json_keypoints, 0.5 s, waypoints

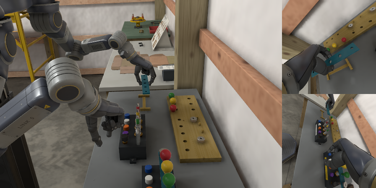R 365 -294 212, 0 0 -100, 46 89 0, 15, tips 15 25 124, 16 68 126, 6 43 74, -10 40 66, -22 39 60. L 474 266 128, 1 0 -100, -100 -4 -1, 27, tips 15 -26 124, 24 -68 125, 7 -68 125, -10 -42 57, -22 -41 51. Base. Camera 482 -848 598, -2 90 -43, 100 1 -4
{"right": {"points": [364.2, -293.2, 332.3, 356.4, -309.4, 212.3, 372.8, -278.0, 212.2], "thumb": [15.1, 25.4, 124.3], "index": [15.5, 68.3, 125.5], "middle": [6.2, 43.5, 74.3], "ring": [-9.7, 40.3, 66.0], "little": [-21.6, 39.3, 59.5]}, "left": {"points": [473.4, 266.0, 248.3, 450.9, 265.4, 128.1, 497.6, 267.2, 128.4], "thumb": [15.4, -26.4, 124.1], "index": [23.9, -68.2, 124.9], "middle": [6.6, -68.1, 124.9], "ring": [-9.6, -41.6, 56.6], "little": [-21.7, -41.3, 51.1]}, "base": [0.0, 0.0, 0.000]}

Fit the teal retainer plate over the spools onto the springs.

{"right": {"points": [364.5, -293.7, 331.8, 356.7, -309.8, 211.9, 373.0, -278.5, 211.8], "thumb": [15.3, 25.2, 124.4], "index": [15.4, 67.6, 125.4], "middle": [6.1, 43.4, 73.6], "ring": [-9.8, 40.3, 65.8], "little": [-21.4, 39.5, 59.5]}, "left": {"points": [461.6, 148.0, 286.5, 446.2, 147.9, 166.4, 477.9, 148.7, 166.6], "thumb": [18.0, -51.7, 116.1], "index": [22.4, -56.2, 121.7], "middle": [5.9, -55.1, 119.9], "ring": [-10.6, -42.6, 55.6], "little": [-21.4, -41.5, 50.6]}}
